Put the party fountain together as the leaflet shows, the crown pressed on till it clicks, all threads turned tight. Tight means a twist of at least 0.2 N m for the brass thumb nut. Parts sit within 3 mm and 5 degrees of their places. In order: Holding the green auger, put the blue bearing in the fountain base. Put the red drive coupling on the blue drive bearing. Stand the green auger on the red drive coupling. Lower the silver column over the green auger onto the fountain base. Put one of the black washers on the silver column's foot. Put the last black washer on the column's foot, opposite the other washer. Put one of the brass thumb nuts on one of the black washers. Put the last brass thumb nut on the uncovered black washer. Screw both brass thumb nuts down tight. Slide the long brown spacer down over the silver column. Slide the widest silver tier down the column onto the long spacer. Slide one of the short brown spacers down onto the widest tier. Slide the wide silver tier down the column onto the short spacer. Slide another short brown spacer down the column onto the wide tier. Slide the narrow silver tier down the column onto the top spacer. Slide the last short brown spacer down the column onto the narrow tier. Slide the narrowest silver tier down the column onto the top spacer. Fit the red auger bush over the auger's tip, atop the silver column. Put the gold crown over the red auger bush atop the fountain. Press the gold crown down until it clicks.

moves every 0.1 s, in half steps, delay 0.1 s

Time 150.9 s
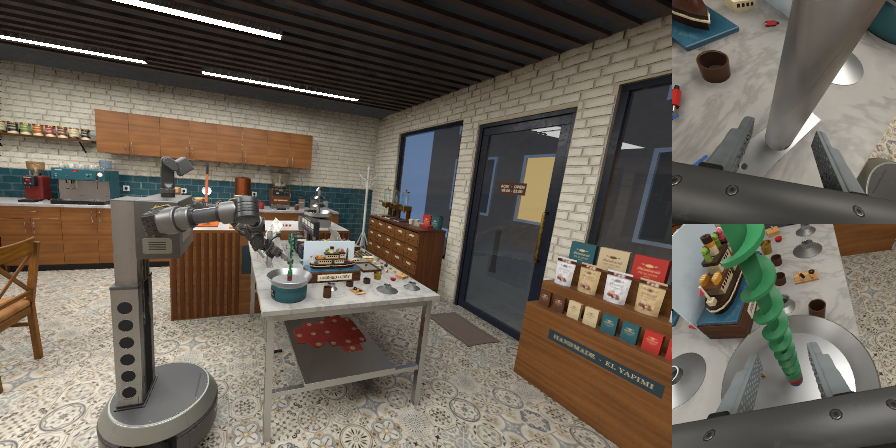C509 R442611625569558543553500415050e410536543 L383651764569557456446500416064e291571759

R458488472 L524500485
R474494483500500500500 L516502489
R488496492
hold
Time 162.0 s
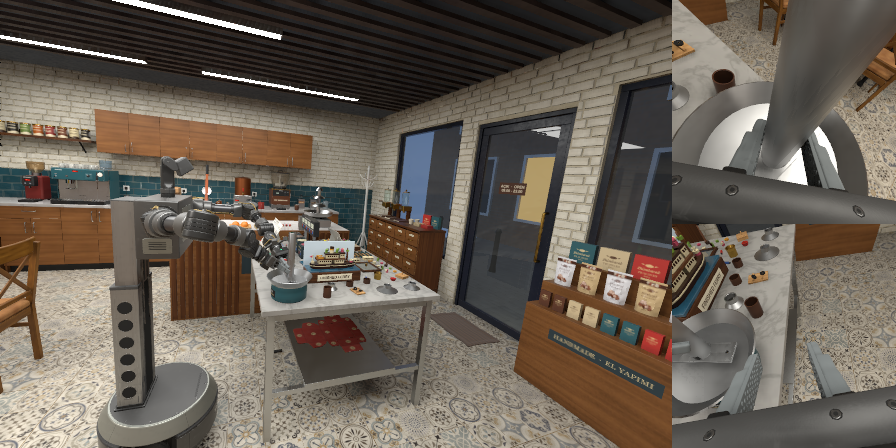C509 R450609573569558543553500415050e391544483 L448623626568558455445500416039e365558704

hold
hold
L500502500498500498500
L500506500497500496500
L498510500
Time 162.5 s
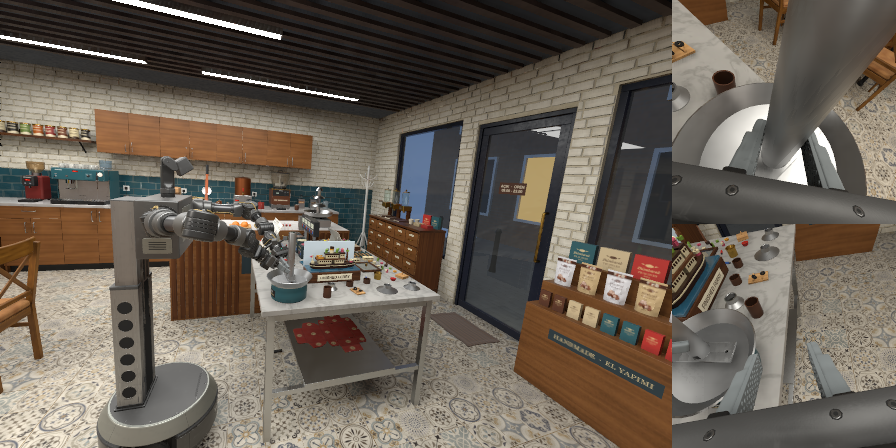C509 R450609573569558543553500415050e391544483 L448622626568558455445500416039e365558704

L498510500
L498516500
L498522500
L500530500
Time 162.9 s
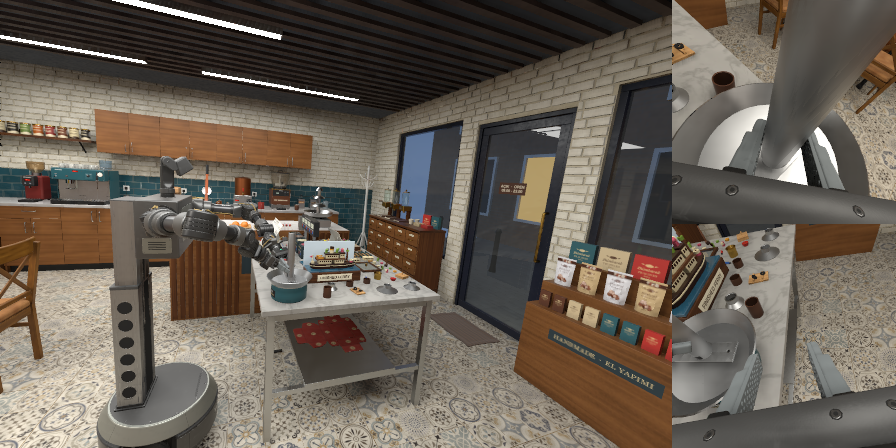C509 R450608573569558543553500415050e391544483 L448623626569556455445500416039e365560704

L500534500
L500536500
hold
hold
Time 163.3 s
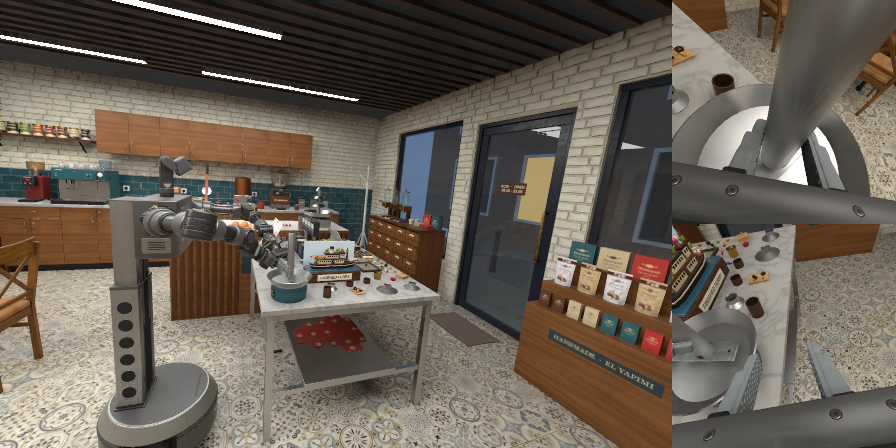C509 R449608573569558543553500415050e391544483 L448623625570554454445500416039e365561705

L500526500
L500518500e504494491
L500508500
L498498500
